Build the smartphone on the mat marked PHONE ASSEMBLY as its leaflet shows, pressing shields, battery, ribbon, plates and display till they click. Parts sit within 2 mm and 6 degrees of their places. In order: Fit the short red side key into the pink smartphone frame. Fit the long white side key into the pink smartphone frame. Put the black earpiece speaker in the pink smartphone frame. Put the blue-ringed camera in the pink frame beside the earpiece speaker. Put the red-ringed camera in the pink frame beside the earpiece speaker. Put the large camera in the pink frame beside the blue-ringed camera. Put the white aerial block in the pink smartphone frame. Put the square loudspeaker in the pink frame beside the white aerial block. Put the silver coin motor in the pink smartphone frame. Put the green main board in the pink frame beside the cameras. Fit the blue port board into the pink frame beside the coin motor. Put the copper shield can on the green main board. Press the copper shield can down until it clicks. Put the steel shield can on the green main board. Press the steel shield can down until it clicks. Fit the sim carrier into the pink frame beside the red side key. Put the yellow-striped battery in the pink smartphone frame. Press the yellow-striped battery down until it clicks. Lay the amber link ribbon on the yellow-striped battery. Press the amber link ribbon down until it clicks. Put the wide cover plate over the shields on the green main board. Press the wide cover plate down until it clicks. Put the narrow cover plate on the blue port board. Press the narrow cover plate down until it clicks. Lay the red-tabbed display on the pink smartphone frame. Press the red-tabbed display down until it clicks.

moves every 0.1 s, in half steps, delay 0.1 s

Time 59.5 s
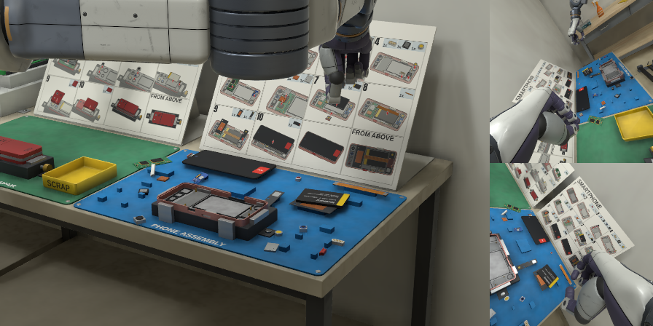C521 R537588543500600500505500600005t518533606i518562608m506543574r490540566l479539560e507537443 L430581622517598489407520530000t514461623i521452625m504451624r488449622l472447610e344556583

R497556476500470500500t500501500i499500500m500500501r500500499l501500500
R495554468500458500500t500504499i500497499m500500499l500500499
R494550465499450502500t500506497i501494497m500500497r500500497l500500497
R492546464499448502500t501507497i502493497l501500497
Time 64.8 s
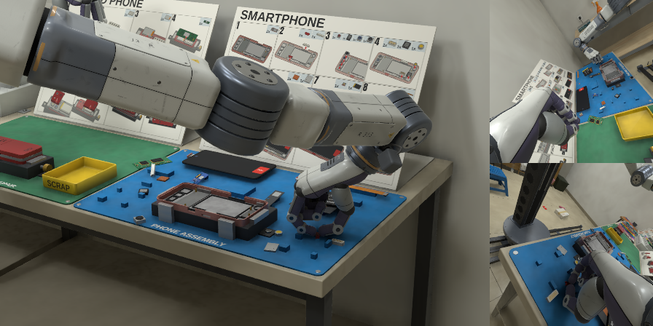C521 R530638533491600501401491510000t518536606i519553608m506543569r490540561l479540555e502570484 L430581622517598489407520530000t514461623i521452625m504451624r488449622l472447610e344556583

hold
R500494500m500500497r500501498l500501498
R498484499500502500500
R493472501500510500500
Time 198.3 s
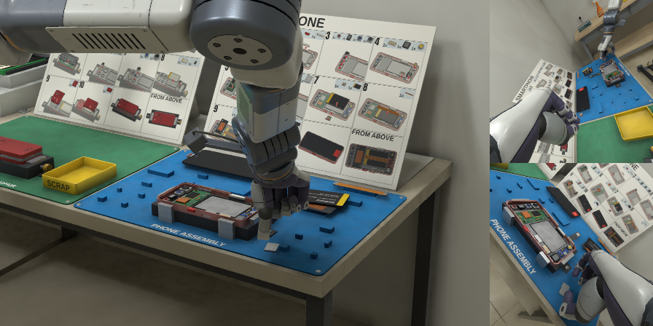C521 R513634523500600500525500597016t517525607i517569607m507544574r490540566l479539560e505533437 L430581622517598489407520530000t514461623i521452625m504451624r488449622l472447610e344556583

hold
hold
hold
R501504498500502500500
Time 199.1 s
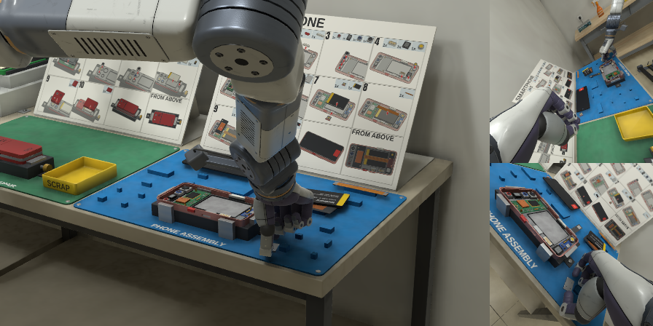C521 R514638522500600500528500596016t517525607i517569607m507544574r490540566l479539560e506535438 L430581622517598489407520530000t514461623i522452625m504451624r488449622l472447610e344556583

R500506500
hold
hold
hold
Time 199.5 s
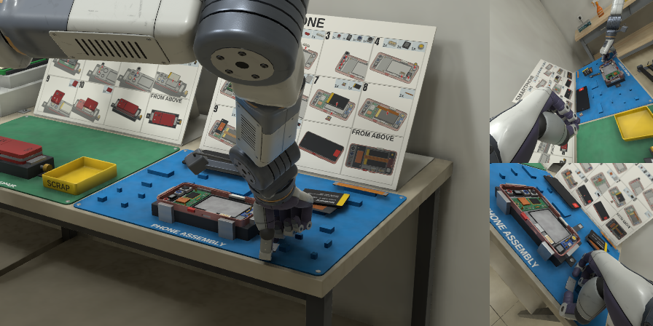C521 R514639522500600500528500596016t517525607i517569607m507544574r490540566l479539560e506536438 L430581622517598489407520530000t514461623i522452625m504451624r488449622l472447610e344556583

Rt500505500i500495501
Li500498500
Ri500495500
Rt500502500i501494500
Ri500497500
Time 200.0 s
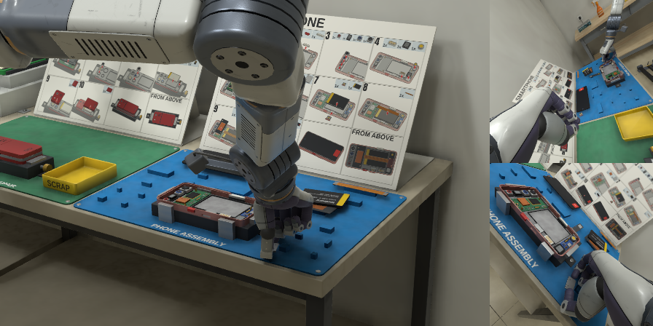C521 R514639523500600500528500596010t517529607i518564608m507544574r490540566l479539560e506536438 L430581622517598489407520530000t514461623i522452625m504451624r488449622l472447610e344556583

Rt500499499i501498499
Rt500502498i501497498m500500497r500500497l500500498
hold
Rt500504498i500495498m500500497r500500497l501500497
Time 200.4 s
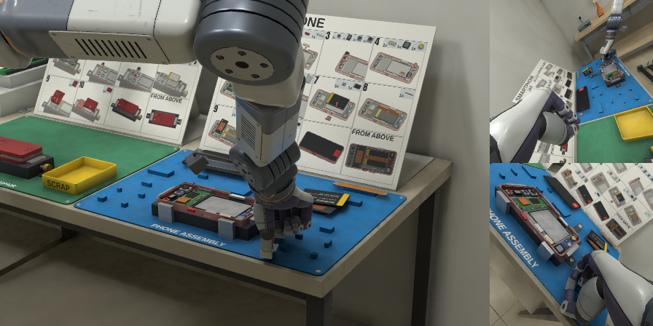C521 R514639522500600500528500596010t517529607i518563608m507544572r490540563l479539558e506536438 L430581622517598489407520530000t514461623i522452625m504451624r488449622l472447610e344556583

Rm500500497r500500497
R502498501m500500497l501500497
R502494501m500500497r500500497
R500490500
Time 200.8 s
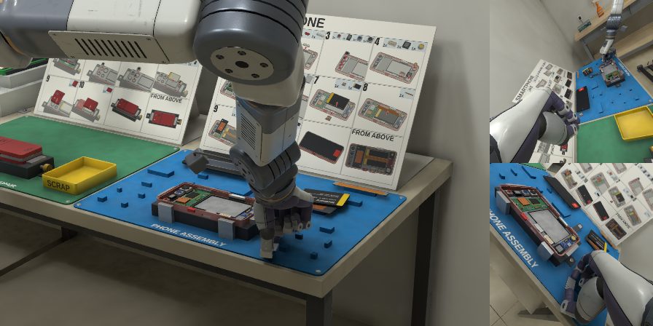C521 R514638522500600500528500596010t517529607i518564608m507544568r490540560l479539555e506535438 L430581622517598489407520530000t514461623i522452625m504451624r488449622l472447610e344556583

R500486500m500500497r500501498l500501498
R500488500
hold
Rm500501499r499501499l500501499
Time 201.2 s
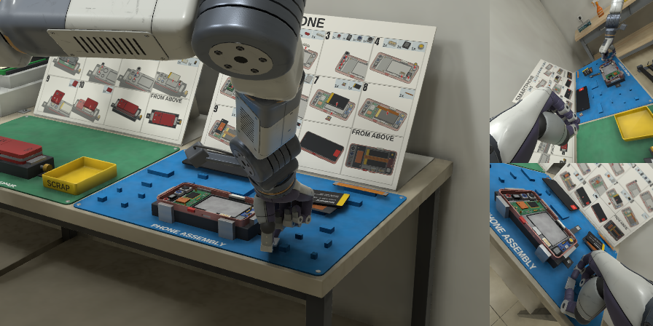C521 R514636522500600500528500596010t517529607i518564608m507545565r490541558l479541553e505534437 L430581622517598489407520530000t514461623i522452625m504451624r488449622l472447610e344556583

hold
hold
R494476508500502500500
R484452517500504500500
R466446538500508500500
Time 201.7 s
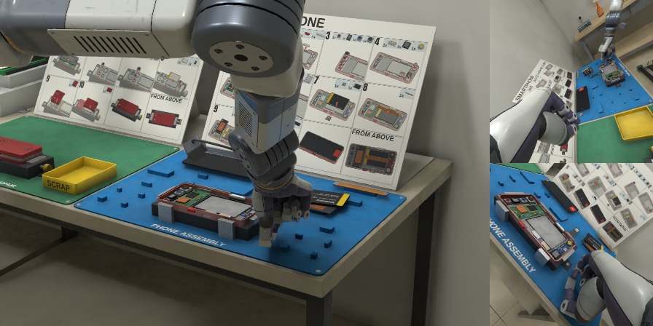C521 R512630525500600500530500595010t517529607i518564608m507545565r490541558l479541553e505532436 L430581622517598489407520530000t514461623i522452625m504451624r488449622l472447610e344556583

R448456558500514500500
R439468572500516500500
R437480575500518500500
R434492576500518500500
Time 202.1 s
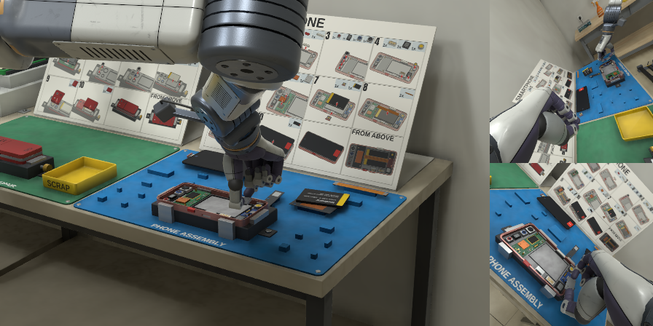C521 R498624540500600500542500591010t517529607i518564608m507545565r490542558l479541553e507540442 L430581622517598489407520530000t514461623i522452625m504451624r488449622l472447610e344556583

R434500576500518500500
R433510578500518500500e508570591
R439520572500516500500
R455530555500512500500
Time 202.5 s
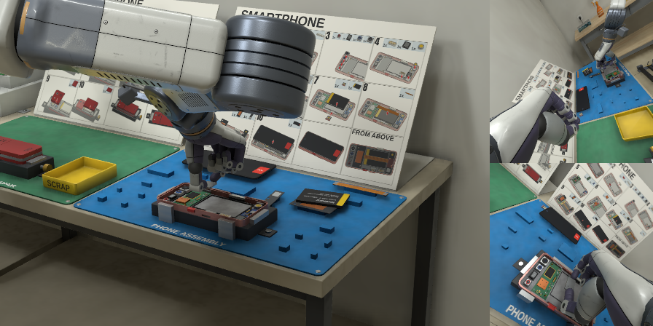C521 R486626554500600500552500586010t517529607i518564608m507545565r490542558l479541553e509555460 L430581622517598489407520530000t514461623i522452625m504451624r488449622l472447610e344556583

R473534529498508499500
R487522511
R496508503
hold
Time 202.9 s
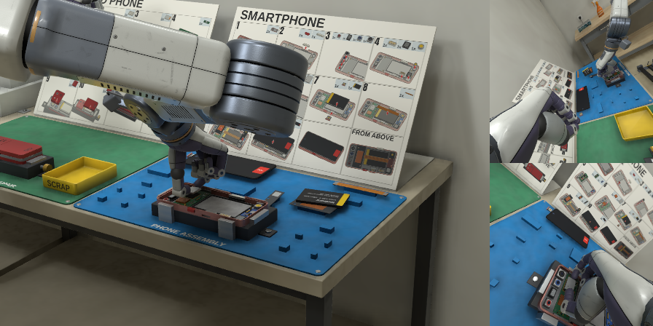C521 R482631558500600500555500584010t517529607i518564608m507545565r490542558l479541553e508560467 L430581622517598489407520530000t514461623i522452625m504451624r488449622l472447610e344556583

hold
R498500499500502500500
R498500499500504500500
R498502499
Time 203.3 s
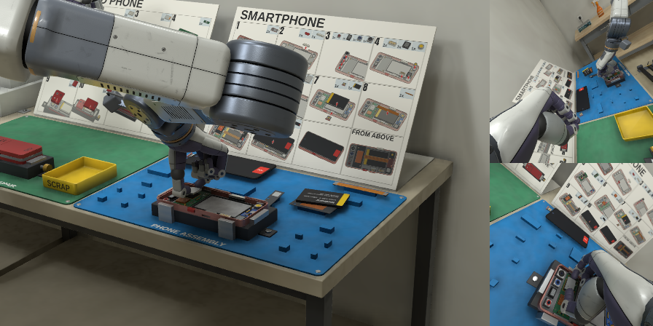C521 R482631558500600500556500583010t517529607i518564608m507545565r490542558l479541553e508560467 L430581622517598489407520530000t514461623i522452625m504451624r488449622l472447610e344556583

hold
R500504500
R500504500
hold
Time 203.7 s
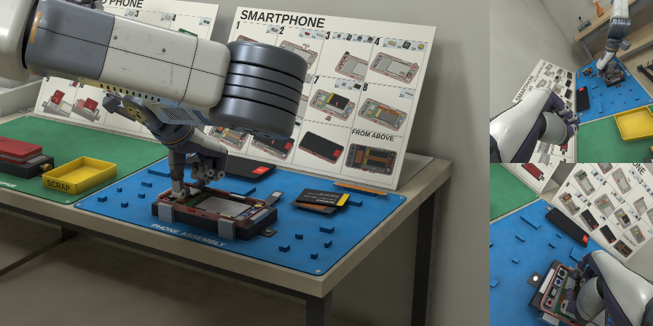C521 R482631558500600500556500583010t517529607i518564608m507545565r490542558l479541553e507561467 L430581622517598489407520530000t514461623i522452625m504451624r488449622l472447610e344556583

Li500497500
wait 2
Rt500501499i500497499
R500498500t500501500i500499500
R500496500t500498500i500502500
R500492500t500497500i500503500
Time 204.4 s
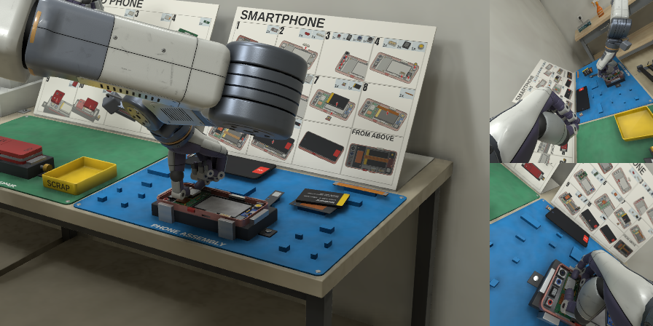C521 R482631558500600500556500583010t518529607i517564609m507545565r490542558l479541553e507561467 L430581622517598489407520530000t514461623i521452625m504451624r488449622l472447610e344556583

R500490500t500498500m500500501r500500501l500500501
R502488501t500505500i501494500m499499510r500499508l500498507
Rt500505500i501494499
R501496498i501494499
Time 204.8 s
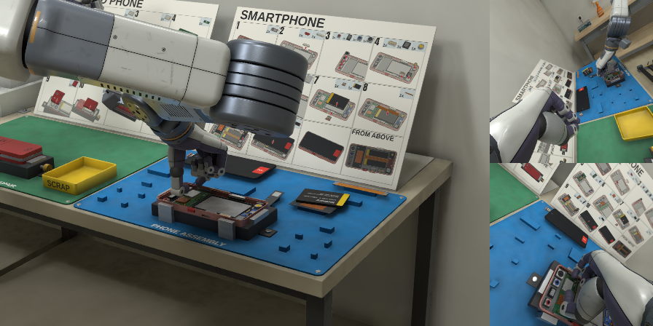C521 R483629558500600500556500583007t518530607i518561608m506544572r490540564l478539558e508560466 L430581622517598489407520530000t514461623i521452625m504451624r488449622l472447610e344556583

R502500496t500502500i500494500m500500502r500500502
R501500498503500499500t500502500i500495500
Rt500502500i500495500
R500500500500500500500t500503500i501495500
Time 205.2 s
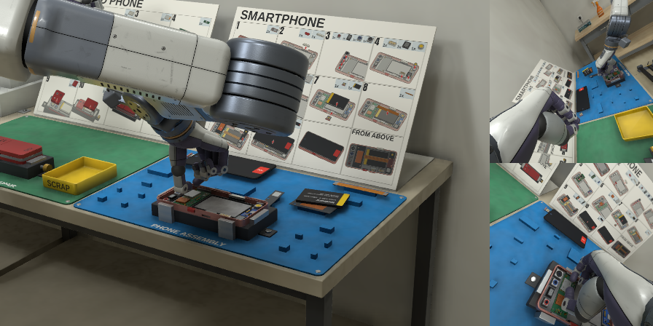C521 R483629558500600501556499583002t518533607i518556608m506543574r490540566l478539560e508560466 L430581622517598489407520530000t514461623i521452625m504451624r488449622l472447610e344556583

Rt500504500i501495500
hold
R500502500t500504499i500498499
R500508500
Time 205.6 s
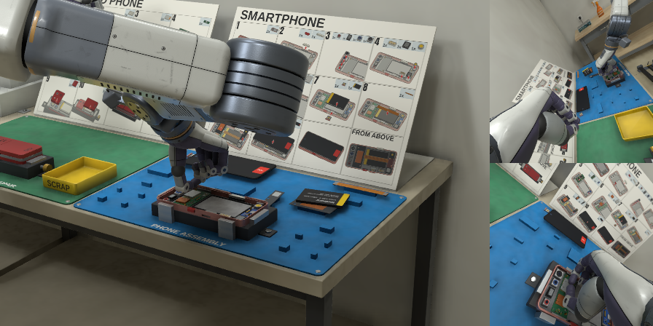C521 R483629558500600500556500583000t518537607i519551608m506543574r490540566l478539560e508560466 L430581622517598489407520530000t514461623i521452625m504451624r488449622l472447610e344556583

R500516500t500504500
R500516500t500504500
R500514500t500504500
R500512500t500501499i500497499m500500499r500500499l501500499
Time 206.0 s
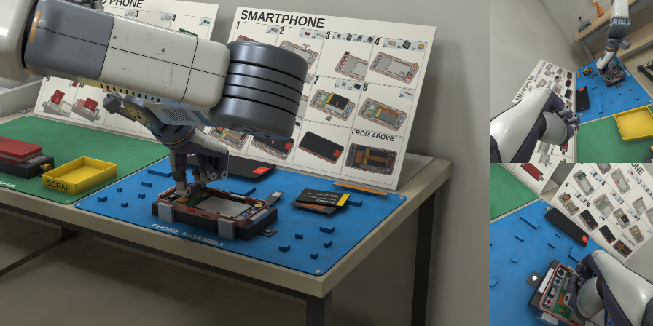C521 R483632558500600501556499583000t517540607i519552608m506543574r490540566l478539560e507561466 L430581622517598489407520530000t514461623i521452625m504451624r488449622l472447610e344556583

R500516500t501503498i501495498m500500497r500500497l501500497
R501520498
R499522497m500500497r500500497l501500497
R499522497m500500497r500500497l501500498 Li501498500
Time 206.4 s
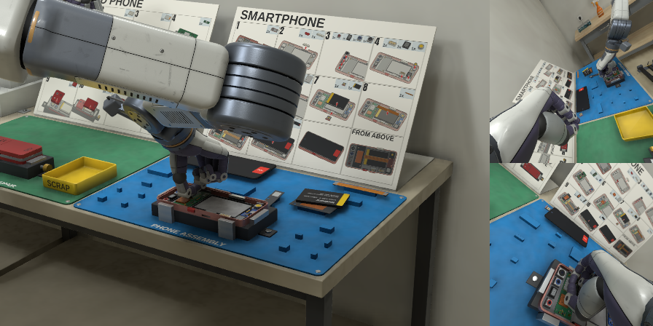C521 R483632558501600501556498583000t517540606i520550607m506544572r490540563l479539557e507561466 L430581622517598489407520530000t514461623i521452625m504451624r488449622l472447610e344556583

R499520497
R499510497m500500497r500500497l500500498
R499502497
R498494499m500500497r500501498l500501498
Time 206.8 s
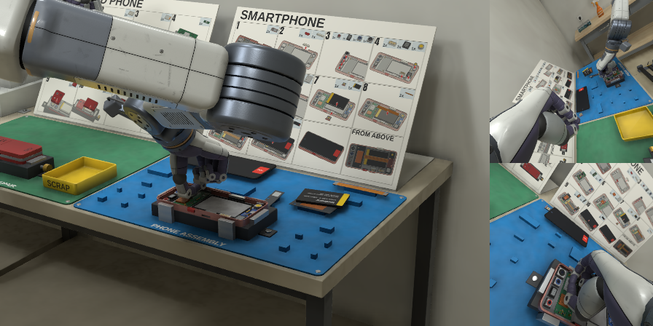C521 R483632558500600501556499583000t517540606i520550607m506544568r490540560l479539554e507561466 L430581622517598489407520530000t514461623i522452625m504451624r488449622l472447610e344556583

R498486499m500500497
R498480499m500501498r500501499l500501499
R499482497r500501499l500501499
R500490500m500501499
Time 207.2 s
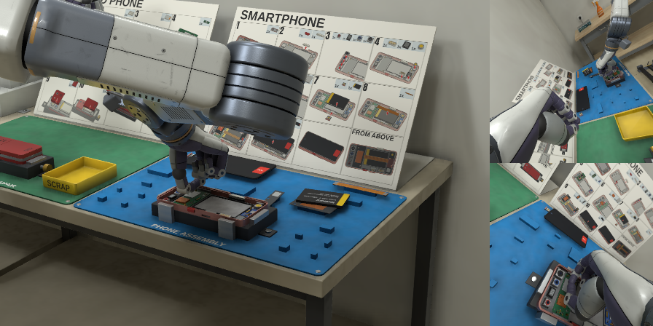C521 R483629558500600500556499583000t517540606i520550608m506544565r490541558l479540553e508560466 L430581622517598489407520530000t514461623i522452625m504451624r488449622l472447610e344556583

Rr500501499
hold
hold
Rt500503499i500498499m500499501r499500501l500500501 L480482512
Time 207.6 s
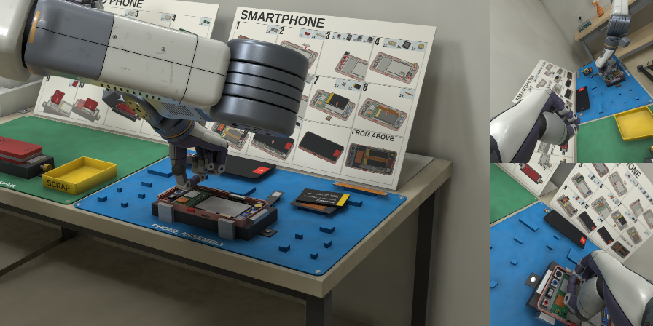C521 R483628558500600500556500583000t517540606i520550608m506545564r490542557l478541552e508560466 L430581622517598489407520530000t514461623i522452625m504451624r488449622l472447610e344556583

Rm500499502 L459464526
Rt500502499i500499499m500499503r500500502l500499502 L451456533i500498500
L455460528
L473474517
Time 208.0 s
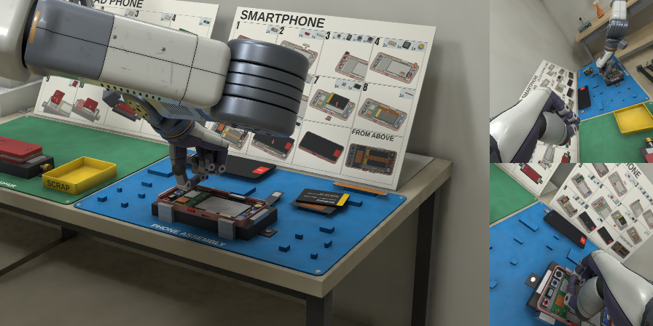C521 R483628558500600500556500583000t517540606i519551608m506544566r490542559l478540554e508560466 L422574627518598489407520529000t514461623i522452625m504451624r488449622l472447610e340551585

Rm500500501r500500501l501500501 L493490505
hold
hold
R498492524497498496500
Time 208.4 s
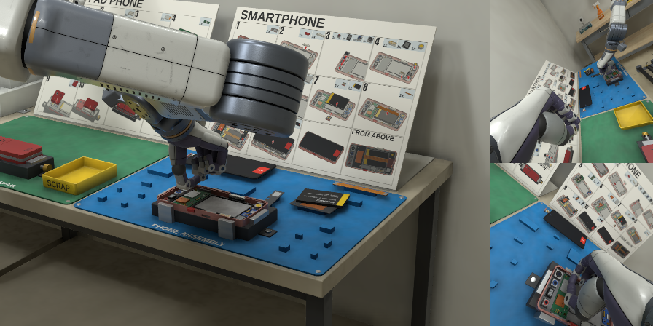C521 R483628558500600500556500583000t517540606i519551608m506543567r490542560l479540555e508560466 L420572629517598489407520530000t514461623i522452625m504451624r488449622l472447610e339550585

R495484552496496491500t500498499i500503499m500500502r500499501l500500501
R491486579494494486500t500491500i499511500m500499503r500498503l500500502
R489492596492494482500t500488501i498515501m500498504r500499505l500500503e477526601
R489496605492492482500t500489502i498513501m500499503
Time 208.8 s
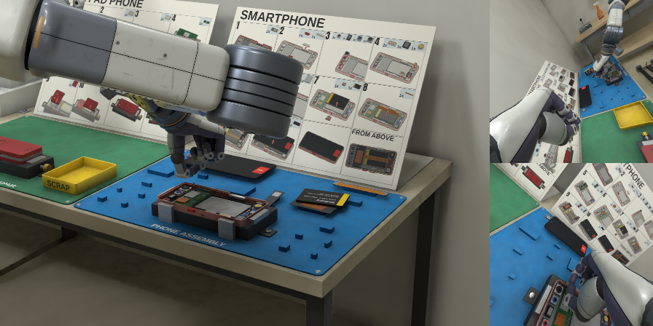C521 R482626570508600497553498585001t517534606i519558607m506543570r490540562l479540556e505565482 L420572629517598489407520530000t514461623i522452625m504451624r488449622l472447610e339550585

R489498605492492482500t500494500m500501504r500500502l500500502
R487502604489492483500i500502499r500500501
R487504604490494481500t500500499
R488508603492494482500i500499500l500499501e442502600
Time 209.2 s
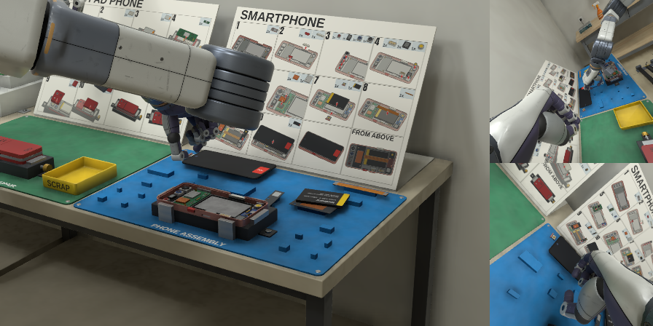C521 R480626593521597490548499588014t517526606i517568608m506543574r490540566l478540559e494569505 L420572629517598489407520530000t514461623i522452625m504451624r488449622l472447610e339550585

R490514603492492482500
R490520603491492484500l501499501
R490530595491494484500
R494536567495496488500
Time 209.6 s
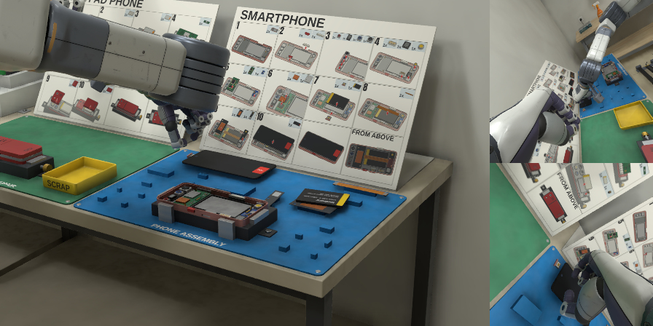C521 R478629615533593484544500590013t517527606i517567608m506543574r490540566l479539560e478569526 L420572629517598489407520530000t514461623i522452625m504451624r488449622l472447610e339550585

R497540539498496492500
R501526514
hold
R501502498
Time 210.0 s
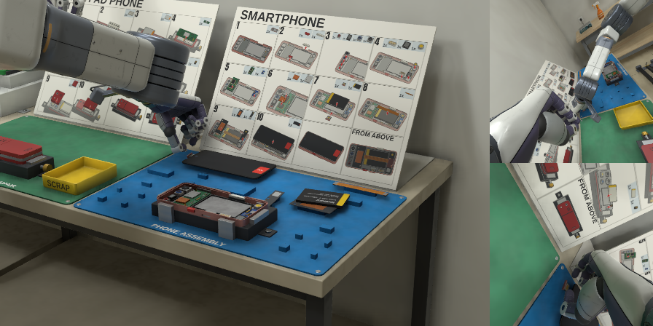C521 R478635622538591482542500591013t517527606i517567608m506543574r490540566l479539560e471571530 L420572629517598489407520530000t514461623i522452625m504451624r488449622l472447610e339550585

hold
hold
hold
R500506500
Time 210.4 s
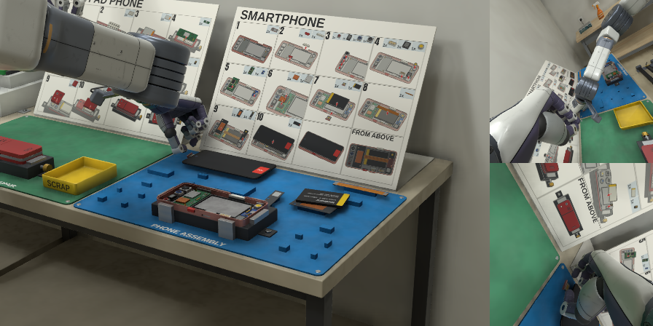C521 R478635622539591482542500591013t517527606i517567608m506543574r490540566l479539560e471571530 L420572629517598489407520530000t514461623i522452625m504451624r488449622l472447610e339550585

R500510500500502500500
R500512500
R497510501
R500508500
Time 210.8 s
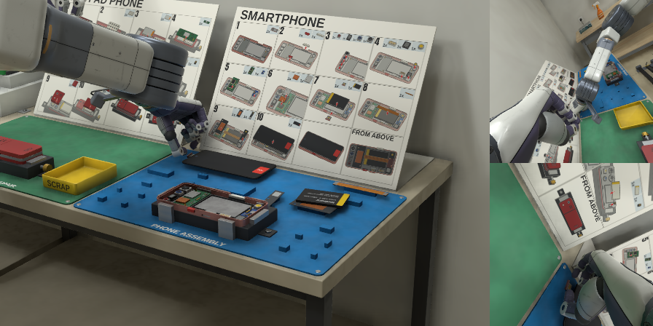C521 R478637622538591482542500591013t517527606i517567608m506543574r490540566l479539560e470572531 L420572629517598489407520530000t514461623i522452625m504451624r488449622l472447610e339550585

R500506500 Li500497500
hold
hold
Rt501505500i501495500
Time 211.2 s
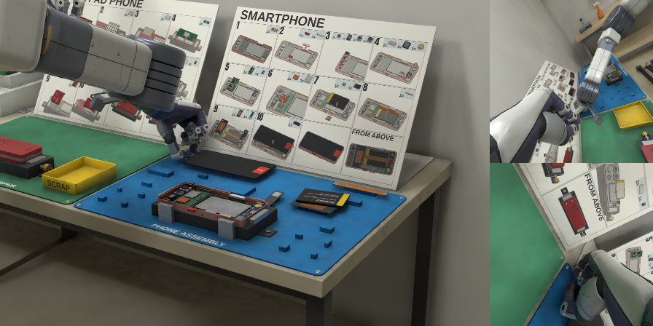C521 R477638622538591482542500591013t517527606i517567608m506543574r490540566l479539560e469572531 L420572629517598489407520530000t514461623i521452625m504451624r488449622l472447610e339550585

hold
Rt500504500i500495500
Ri500495500
Rt500498500i500499499
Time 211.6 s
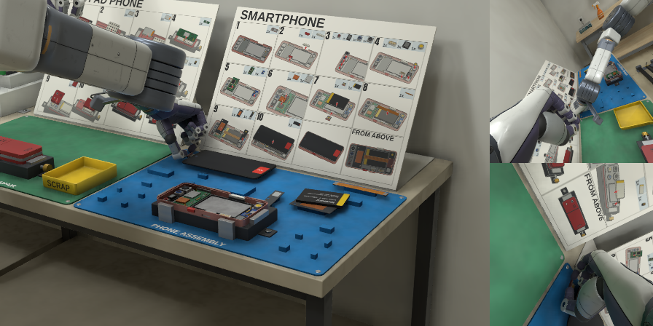C521 R477638622538591482542500591007t517531607i518561609m506543574r490540566l479539560e469572531 L420572629517598489407520530000t514461623i521452625m504451624r488449622l472447610e339550585

Rt500500499i501497498m500500499r500500499l500500499
Rt501502498i501497498m500500497r500500497l500500497
Rt500504499i500496499
Rm500500497r500500497l501500497
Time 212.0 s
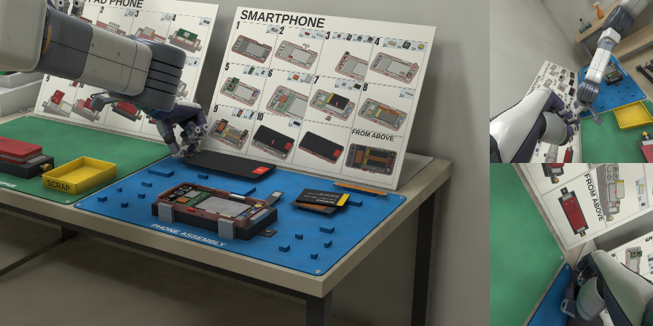C521 R477638622538591482542500591007t518531606i518561608m506543572r490540563l479539557e469572531 L420572629517598489407520530000t514461623i521452625m504451624r488449622l472447610e339550585

Ri501495498m500500497r500500497l501501497
Rm500500497r500500497
Rm500500497r500500497l500500498
R503494499m500500497r500501498l500501498
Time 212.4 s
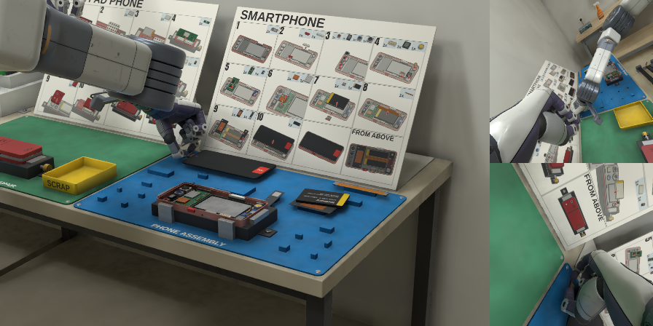C521 R477638622538591482542500591006t518531607i518561608m506543568r490540560l479540554e469572531 L420572629517598489407520530000t514461623i521452625m504451624r488449622l472447610e339550585

R502484496
R502472488501494503500t500503498m500501498r499501499
R502464471500486504500e557482465
R506466446501476507500m500501498r499501499l500501499e582478440
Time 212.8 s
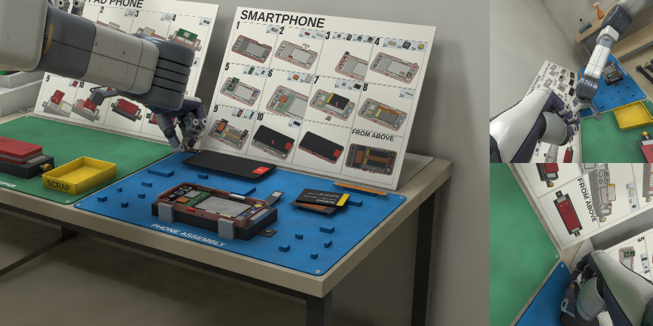C521 R478633619538591484538500593007t518531607i518561608m506544566r490541559l479541553e476570527 L420572629517598489407520530000t514461623i521452625m504451624r488449622l472447610e339550585

R508472427500466509500e590484417
R509480416500462509500e586488403
R507486415500462509500e576484400
R508490413501460507500e566480402
